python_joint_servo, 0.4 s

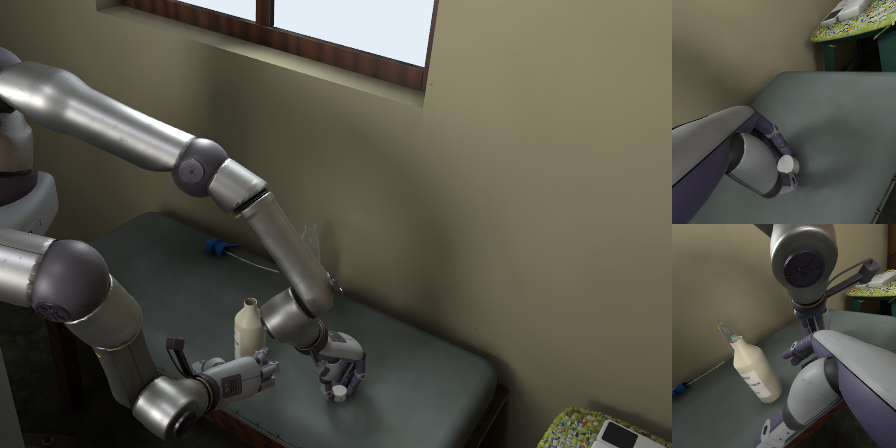R joints -9 99 85 -62 -47 57, 455 179 87, -42 73 -54, 86 50 0, 106, tips 16 -12 136, 28 115 137, 6 116 138, -18 116 134. L joints 7 97 39 96 -41 -75, 648 247 19, 0 0 -100, -64 -77 0, 23, tips 16 -30 138, 24 -70 138, 6 -70 139, -13 -67 134. Camera 832 -688 989, -19 82 -53, 96 27 7
right.servo_j([-0.152, 1.736, 1.487, -1.081, -0.819, 0.993])
right.gripper.move(0.106)
right.move_thumb(0.016, -0.012, 0.136)
right.move_index(0.028, 0.115, 0.137)
right.move_middle(0.006, 0.116, 0.138)
right.move_ring(-0.018, 0.116, 0.134)
left.servo_j([0.128, 1.692, 0.677, 1.684, -0.711, -1.312])
left.gripper.move(0.023)
left.move_thumb(0.016, -0.030, 0.138)
left.move_index(0.024, -0.070, 0.138)
left.move_middle(0.006, -0.070, 0.139)
left.move_ring(-0.013, -0.067, 0.134)

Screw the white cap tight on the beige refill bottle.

left.gripper.move(0.007)
left.move_thumb(0.018, -0.049, 0.132)
left.move_index(0.023, -0.058, 0.135)
left.move_middle(0.005, -0.066, 0.136)
left.move_ring(-0.013, -0.065, 0.134)
